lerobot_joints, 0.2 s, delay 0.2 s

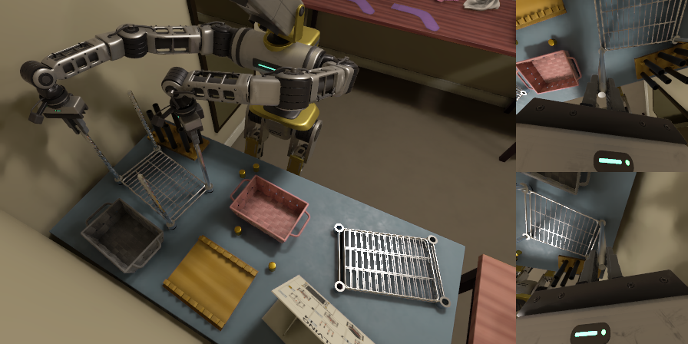R joints 108 42 -106 38 102 -98 -31, 557 -447 314, 0 0 -100, 44 -90 0, 16. L joints 115 -6 -100 71 118 -87 42, 415 -102 314, 0 0 -100, -52 -85 0, 16. Torso joints 455. Base. Camera 831 372 986, -49 -29 -82, -48 88 -2
{"right_j1.pos": 108.2, "right_j2.pos": 41.5, "right_j3.pos": -106.3, "right_j4.pos": 38.1, "right_j5.pos": 101.6, "right_j6.pos": -98.3, "right_j7.pos": -30.7, "right_grip.pos": 15, "left_j1.pos": 114.8, "left_j2.pos": -6.3, "left_j3.pos": -100.1, "left_j4.pos": 70.6, "left_j5.pos": 117.7, "left_j6.pos": -86.8, "left_j7.pos": 42.5, "left_grip.pos": 15, "t1.pos": 455.2, "forward.pos": 0.0, "left.pos": 0.0, "turn_left.pos": 0.0}

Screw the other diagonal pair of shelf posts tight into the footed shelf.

{"right_j1.pos": 109.5, "right_j2.pos": 41.5, "right_j3.pos": -110.9, "right_j4.pos": 38.9, "right_j5.pos": 105.0, "right_j6.pos": -96.7, "right_j7.pos": 20.7, "right_grip.pos": 11, "left_j1.pos": 110.2, "left_j2.pos": -5.4, "left_j3.pos": -94.7, "left_j4.pos": 71.2, "left_j5.pos": 111.3, "left_j6.pos": -90.3, "left_j7.pos": -7.2, "left_grip.pos": 11, "t1.pos": 453.8, "forward.pos": -0.1, "left.pos": 0.1, "turn_left.pos": 0.0}
